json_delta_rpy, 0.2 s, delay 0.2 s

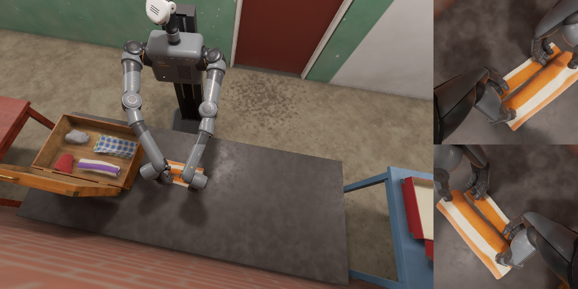R 627 -2 811, -68 11 -72, 73 17 -67, 43, tips 17 17 123, 26 77 124, 6 76 125, -15 75 121. L 654 148 815, -68 -3 -73, -71 26 65, 45, tips 17 -16 123, 26 -78 125, 6 -77 124, -15 -76 121. Base. Camera 928 271 1999, -39 -1 -92, -8 100 3

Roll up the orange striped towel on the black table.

{"right": {"position": {"x": 2.8, "y": -0.3, "z": 7.3}, "rotation": {"roll": -0.7, "pitch": -2.1, "yaw": 0.5}, "grip": 0.42}, "left": {"position": {"x": 2.5, "y": -0.9, "z": 5.4}, "rotation": {"roll": 0.3, "pitch": -1.8, "yaw": -0.4}, "grip": 0.42}}
